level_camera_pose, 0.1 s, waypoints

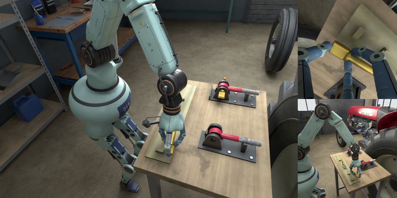R 28 611 444, -5 98 -20, 26 21 94, 35, tips 0 -44 146, 13 9 146, -14 9 146. Base. Camera 671, -6 65 76, 100 9 0
R507653361495598480526521594035t500500500i500500500m500500500 B500500500

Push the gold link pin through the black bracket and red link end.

R515652352494598480531521593020t500526492i471482477m530481476
